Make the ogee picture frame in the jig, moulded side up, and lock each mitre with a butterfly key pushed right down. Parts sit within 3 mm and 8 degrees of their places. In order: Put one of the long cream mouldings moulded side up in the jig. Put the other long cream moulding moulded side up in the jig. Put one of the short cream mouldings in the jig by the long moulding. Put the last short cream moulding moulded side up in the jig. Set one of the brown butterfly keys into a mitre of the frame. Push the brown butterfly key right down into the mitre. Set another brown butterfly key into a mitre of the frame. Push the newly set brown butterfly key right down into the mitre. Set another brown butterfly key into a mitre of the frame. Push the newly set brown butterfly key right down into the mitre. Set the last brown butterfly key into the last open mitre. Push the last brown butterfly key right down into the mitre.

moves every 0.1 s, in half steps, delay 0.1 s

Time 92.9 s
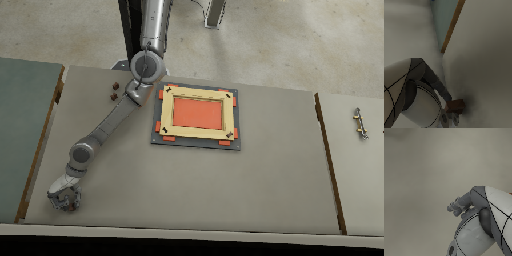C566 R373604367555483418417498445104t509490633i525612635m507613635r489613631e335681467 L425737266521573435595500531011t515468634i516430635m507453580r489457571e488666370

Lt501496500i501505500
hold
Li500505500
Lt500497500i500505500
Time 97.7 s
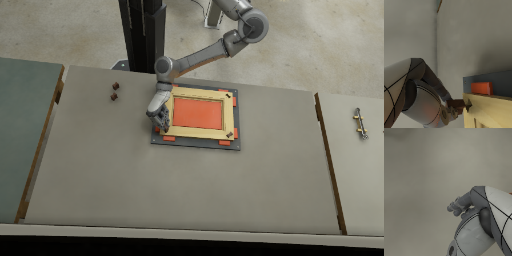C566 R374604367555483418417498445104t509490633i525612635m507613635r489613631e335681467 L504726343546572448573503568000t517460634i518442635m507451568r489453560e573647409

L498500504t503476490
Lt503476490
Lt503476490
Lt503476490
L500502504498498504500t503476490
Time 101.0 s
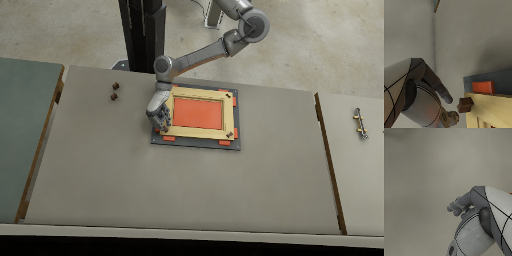C566 R373604367555483418417498445104t509490633i525612635m507613635r489613631e335681467 L504724343547572450573499568007t516466634i517433636m507452573r489456567e573645408

Lt500499500i500503500m500500507r500500504
Lt501496500i501506500m500500504
hold
Lt501496500i501506500
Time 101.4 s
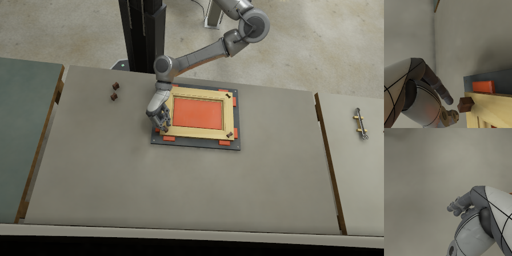C566 R374604367555483418417498445104t509490633i525612635m507613635r489613631e335681467 L504724343547572450573499568002t516463634i517437636m507453580r489456571e573645408

Lt500496500i500506500
Lt500496500i500506499
Lt500496500
Lt500496500
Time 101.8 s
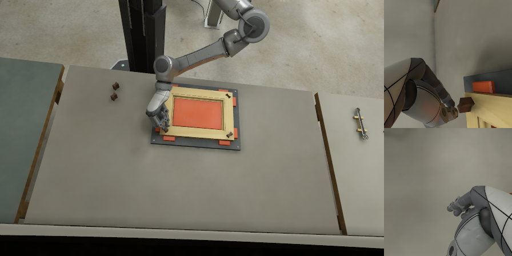C566 R374604367555483418417498445104t509490633i525612635m507613635r489613631e335681467 L504724343547572450573499568000t517459634i518444635m507453580r489456572e573645407

Lt501496500i500501500
L498506504t500497499i500503499r500500499
L498516504t500496498i501506498m500500497r500500497
L500522502t500495498i501507498
L500520502i501505499m500500496r500500497
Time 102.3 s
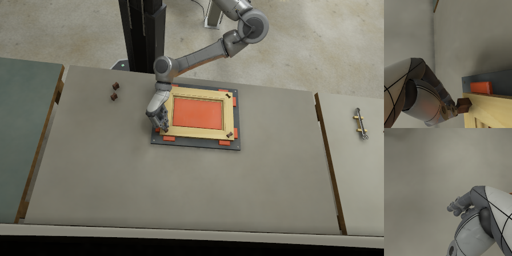C566 R374604367555483418417498445104t509490633i525612635m507613635r489613631e335681467 L504726343547572450573499568000t517457634i518444635m507453580r489456571e573647408

L500524504t501492498i502508498m500500497r500500497
L502526504t501492498r500499498e494514500
L502518502t501492498e494510498
Lt501492497e498504498
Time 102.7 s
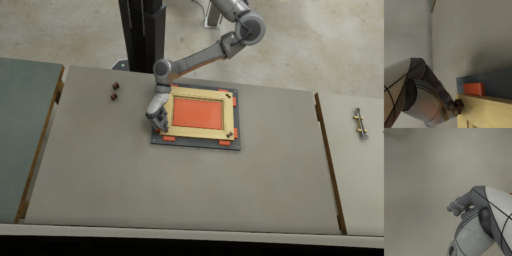C566 R373604367555483418417498445104t509490633i525612635m507613635r489613631e335681467 L504729343547572449573500568000t517457635i519445635m507453576r489456567e572650408

Lt501492497
Lt501492497
L502508504t501492498
L498486508502504500500t501491498
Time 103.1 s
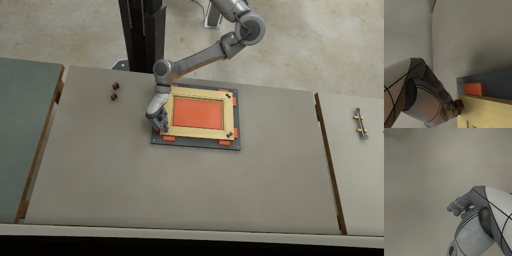C566 R374604367555483418417498445104t509490633i525612635m507613635r489613631e335681467 L503729343547572449573500568000t517458634i519445635m507453575r489455567e572650408

L488464516502510502500t501492498i501507498
L468462527502522502500t500497499i500502499m500500501r500501501
L451474541502534502500t499506499i499492500m500500503r500501503
L443488547502540502500t498511499i497484501m500500505r500501504
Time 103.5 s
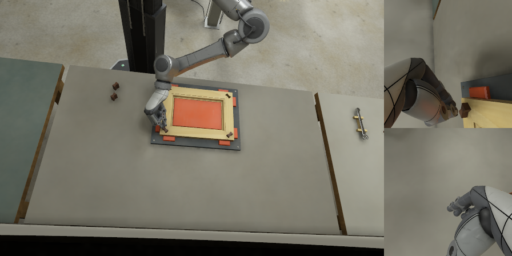C566 R374604367555483418417498445104t509490633i525612635m507613635r489613631e335681467 L500725346542573446579500562000t517457635i519446635m507453575r489456567e573645408

L441496547502542502500t498510500i498488500r500500504
L443500545502542500500i498490500e498490490
L443498543504542502500
L441498543504542502500
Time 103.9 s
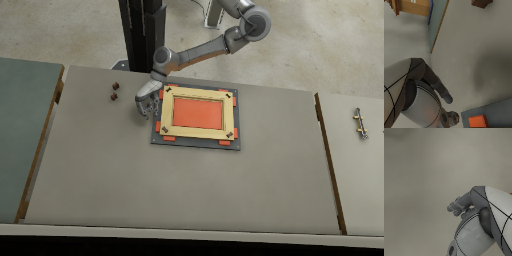C566 R374604367555483418417498445104t509490633i525612635m507613635r489613631e335681467 L488724355525574437593500536009t516468634i517433636m507453580r489456571e574643407

L441498545504540502500
L441498545504540500500
L441498543504542500500
L441498543504542500500
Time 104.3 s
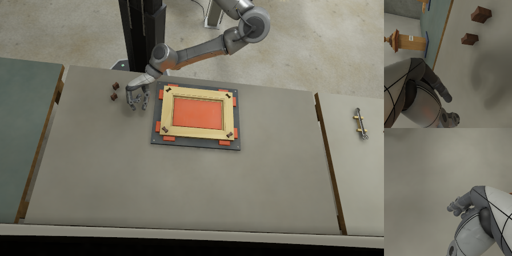C566 R374604367555483418417498445104t509490633i525612635m507613635r489613631e335681467 L475724363506575435600499508011t515469635i516430636m507453580r489456572e573643405

L441498543504542500500
L441498541504542500500
L441498541504540500500
L443498541504540500500e467494451
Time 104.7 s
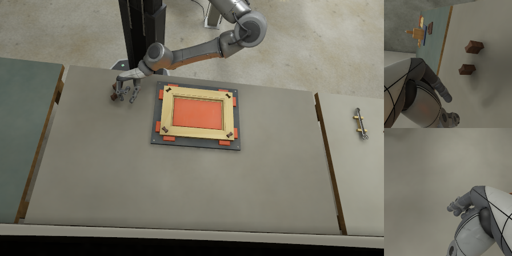C566 R374604367554483418417498445104t509490633i525612635m507613635r489613631e335681467 L462724372487577437598499478011t515469635i516430636m507453580r489456572e569643400

L445500539504538500500
L453506531504534500500
L464514525504526500500
L480520516502514500500
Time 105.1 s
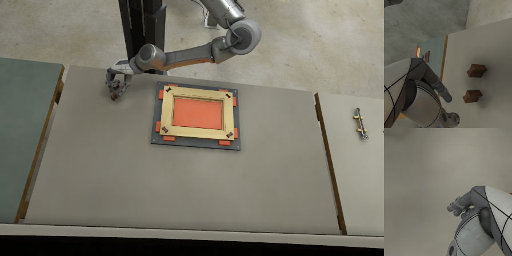C566 R373604367554483418417498445104t509490633i525612635m507613635r489613631e335681466 L450724379471578445588500453011t515469635i516430636m507453580r489456572e562643391

L492522508
L498516506
hold
hold
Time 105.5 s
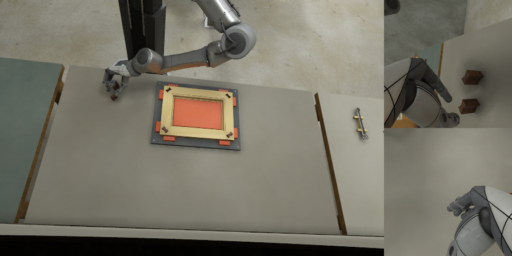C566 R374604367555483418417498445104t509490633i525612635m507613635r489613631e335681466 L447729382468579447585500448011t515469635i516430636m507453580r489456572e560647390

hold
hold
L500498502
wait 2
L500516502500502498500
L500532502500504498500
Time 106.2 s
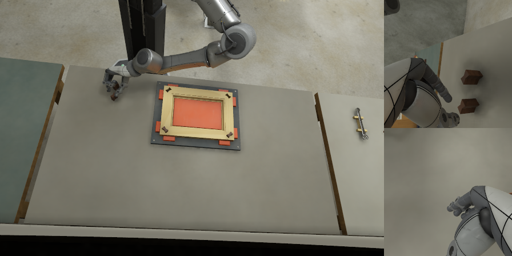C566 R374604367555483418417498445104t509490633i525612635m507613635r489613631e335681467 L448729381468579447585500448011t515469635i516430636m507453580r489456572e560647390

L500536502
L500528502
L500516502
hold
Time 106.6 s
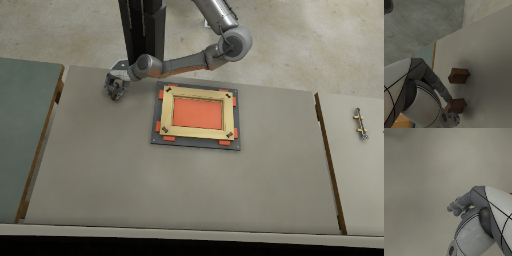C566 R374604367555483418417498445104t509490633i525612635m507613635r489613631e335681467 L448736381467579448584499446011t515469635i516430636m507453580r489456572e559652392

hold
Lt500497500i500503500
Lt501493500i501506500
Li501506500
Lt501494500i501507500
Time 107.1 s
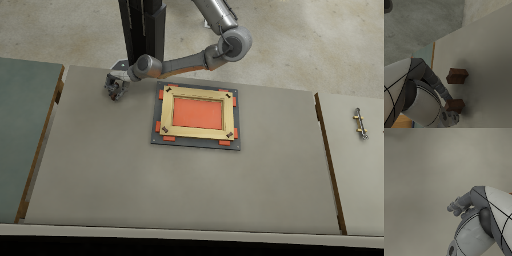C566 R374604367555483418417498445104t509490633i525612635m507613635r489613631e335681467 L448737381468579448584499446005t516465635i517434636m507453580r489456572e559653392

Lt501495500i501506500
Lt501495500i501506500
Lt500498499i500503499
Lt501493498i501508497m500500499r500500499
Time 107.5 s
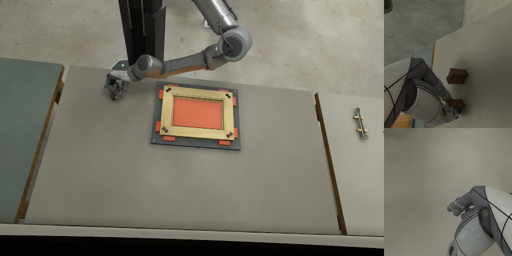C566 R374604367555483418417498445104t509490633i525612635m507613635r489613631e335681467 L448736381468579448584499446000t517461635i518439637m507453580r489456572e559652392

Lt501488495i502513494m500500496r500500497
Lt501485494i502515494
L498494502t501485495m500500496r500500497
L498478502t501485495m500500497r500500497
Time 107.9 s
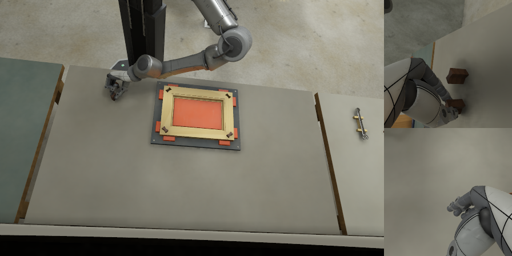C566 R374604367555483418417498445104t509490633i525612635m507613635r489613631e335681467 L448736381468579448584499446000t517460634i517440635m507453577r489456569e559652392

L500458502t501485495m500500497r500500497
L500446502t501486495m500500497r500500497
L500444502t501486495m500500497r500500497
L500464504t501486495m500500497r500499497
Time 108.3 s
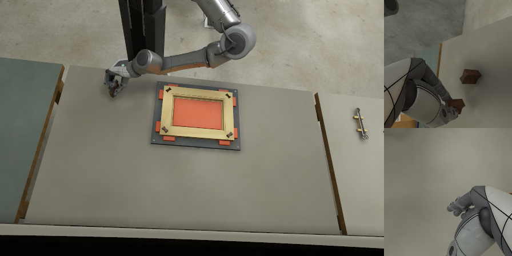C566 R374604367555483418417498445104t509490633i525612635m507613635r489613631e335681467 L448728381468579448584499447000t517460634i517440635m507452573r489456565e559646389

Lt501486495m500500497r500499497
L500498502t501486495m500500497r500499497
Lt501486495m500500497r500499498
L502496502t501483494i503517493m500499498r500499499
